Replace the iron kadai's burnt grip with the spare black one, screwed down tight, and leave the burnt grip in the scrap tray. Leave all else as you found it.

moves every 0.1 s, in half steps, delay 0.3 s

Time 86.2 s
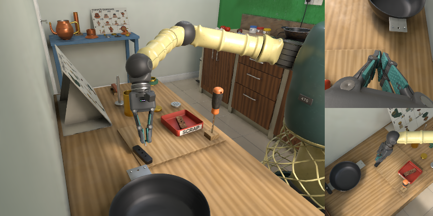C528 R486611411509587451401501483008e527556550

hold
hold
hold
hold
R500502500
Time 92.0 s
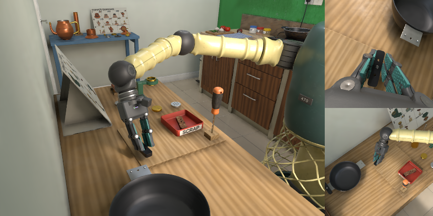C528 R485612409528587459417501444025e525564539

R492488479498572501500
R493498481499572502500
R495498481501572502500
R495498481501574502500
R495500483501574502500
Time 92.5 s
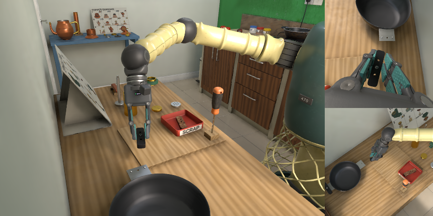C528 R483602405504587450400501494025e527551544

R494500485501574502500
R494498485501574502500
R494498485501574504500
R496498487501570504500
R497498488501556502500
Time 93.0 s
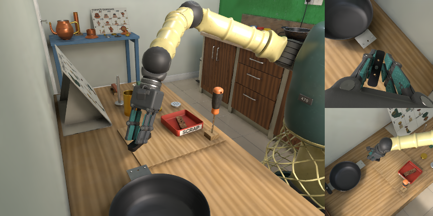C528 R482602401475587457415501552025e532533539

R498498492502540501500
R497498497502520501500
hold
R501500502
hold
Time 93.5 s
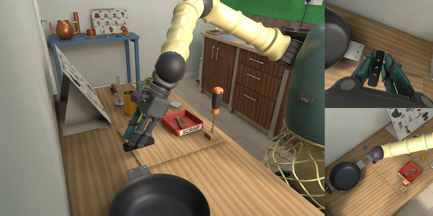C528 R481602397455587478457500590025e538520522

hold
hold
hold
R502500487
R502502470500502500500
R504504447
